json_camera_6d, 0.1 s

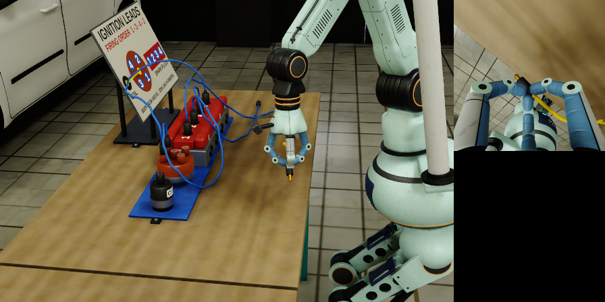R 152 37 1484, 5 94 32, 0 -32 95, 9, tips 0 -14 129, 10 4 132, -11 4 132. Base. Camera 770, -3 -91 -42
{"arm": {"position": [0.152, 0.037, 1.484], "rotation": [-0.999, 0.048, 0.019, 0.002, -0.325, 0.946], "gripper": 0.009, "thumb": [0.000, -0.014, 0.129], "index": [0.010, 0.004, 0.132], "middle": [-0.011, 0.004, 0.132]}, "base": [0.000, 0.000, 0.000]}

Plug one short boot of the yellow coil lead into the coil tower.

{"arm": {"position": [0.142, 0.047, 1.449], "rotation": [-0.997, 0.073, -0.033, -0.062, -0.451, 0.891], "gripper": 0.000, "thumb": [0.000, -0.008, 0.127], "index": [-0.004, -0.002, 0.122], "middle": [0.004, -0.002, 0.122]}, "base": [0.000, 0.000, 0.000]}
